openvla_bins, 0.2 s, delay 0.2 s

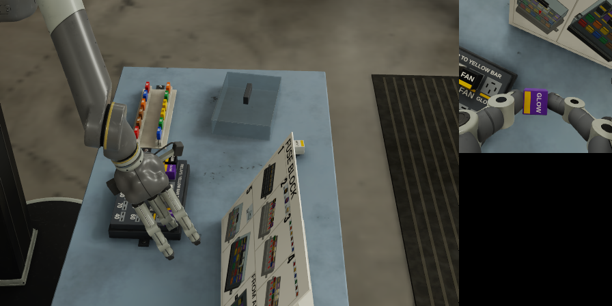R -132 126 1478, 34 64 69, 36 59 -72, 21, tips 0 -24 175, 30 96 176, 0 21 177, -30 95 176. Camera 2027, 0 -77 -64

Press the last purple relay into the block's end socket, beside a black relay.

125 123 134 127 106 109 11 128 128 128 128 128 128 128 128 128 128 128 128
